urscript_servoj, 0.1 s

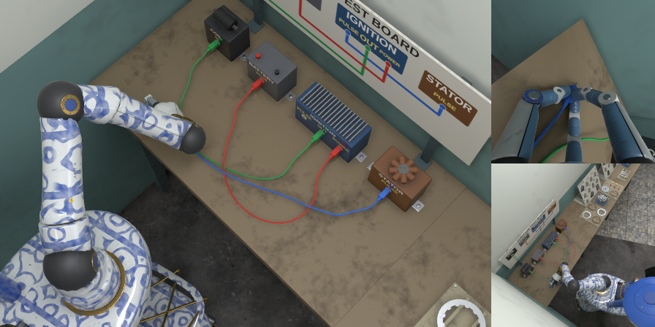R joints -37 55 -52 120 106 88 -89, 518 156 21, 28 77 -57, 91 -3 41, 5, tips 0 -13 145, 4 2 141, -11 9 145. Torso joints 493. Camera 6 -545 1550, 30 24 -92, 53 -85 -5
servoj([-0.6435, 0.9518, -0.9075, 2.0944, 1.8585, 1.5324, -1.5470])
rq_move(246)
set_thumb([0.000, -0.013, 0.145])
set_index([0.004, 0.002, 0.141])
set_middle([-0.011, 0.009, 0.145])
set_torso([0.493])

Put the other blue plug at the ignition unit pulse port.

servoj([-0.6561, 0.9147, -0.9288, 2.1010, 1.8304, 1.5260, -1.5242])
rq_move(255)
set_thumb([0.000, -0.006, 0.143])
set_index([0.004, 0.003, 0.141])
set_middle([-0.004, 0.000, 0.141])
